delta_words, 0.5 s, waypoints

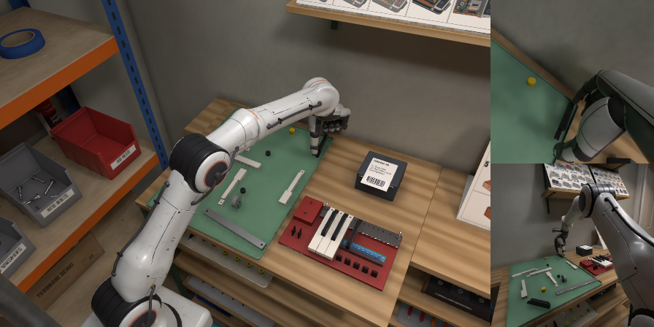R 182 866 936, -3 100 -5, 45 5 89, 65, tips 21 7 177, 21 125 178, 9 62 106, -14 57 94, -30 56 85. Base. Camera 1801, -6 71 70, 100 9 0

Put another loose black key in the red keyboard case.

R right 11 down 6 away 18 open 1t500500500i500500500m500501499r500500500l500500500 B500500500
